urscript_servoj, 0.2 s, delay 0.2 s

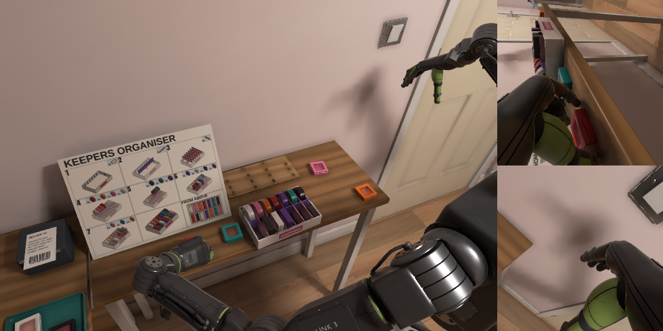R joints 72 65 -33 114 -107 102 -144, 450 -332 1078, 0 0 -100, 100 0 0, 96, tips 15 -12 123, 21 106 124, 4 106 125, -13 107 122, -28 104 102. L joints 25 51 1 57 100 -91 -145, 491 472 794, 67 -20 -72, 28 96 0, 45, tips 16 -6 125, 15 -88 126, 7 -43 74, -10 -40 66, -21 -39 60. Torso joints 354. Base. Camera -24 613 1621, 61 -39 -69, -54 -84 -1
servoj([1.2529, 1.1264, -0.5730, 1.9830, -1.8741, 1.7851, -2.5114]) # right
rq_move(0) # right
set_thumb([0.015, -0.012, 0.123]) # right
set_index([0.021, 0.106, 0.124]) # right
set_middle([0.004, 0.106, 0.125]) # right
set_ring([-0.013, 0.107, 0.122]) # right
set_little([-0.028, 0.104, 0.102]) # right
servoj([0.4349, 0.8977, 0.0208, 1.0016, 1.7404, -1.5968, -2.5322]) # left
rq_move(136) # left
set_thumb([0.016, -0.006, 0.125]) # left
set_index([0.015, -0.088, 0.126]) # left
set_middle([0.007, -0.043, 0.074]) # left
set_ring([-0.010, -0.040, 0.066]) # left
set_little([-0.021, -0.039, 0.060]) # left
set_torso([0.354])
set_base([0.000, 0.000, 0.0000])

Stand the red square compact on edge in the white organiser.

servoj([0.4320, 0.8974, 0.0217, 1.0056, 1.7400, -1.5947, -2.5303]) # left
rq_move(155) # left
set_thumb([0.016, -0.011, 0.125]) # left
set_index([0.015, -0.082, 0.126]) # left
set_ring([-0.010, -0.040, 0.065]) # left
set_little([-0.022, -0.039, 0.059]) # left
set_base([0.000, 0.000, 0.0001])
